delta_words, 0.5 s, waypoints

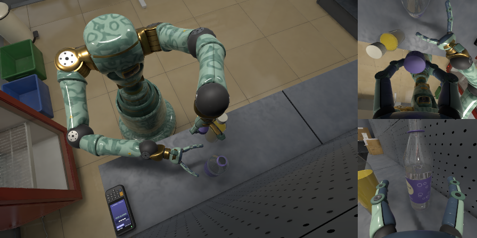R 63 611 103, 98 3 -19, -19 0 -98, 83, tips 0 -50 96, 0 50 97. L 64 489 172, 0 100 0, -85 0 -52, 23, tips 0 14 94, 0 -21 96. Camera 750, 0 92 38, 100 0 0

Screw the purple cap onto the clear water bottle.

R right 71 down 29 near 15 tipaway 0t500500501i500500500 L right 1 close 15t500469479i500544447
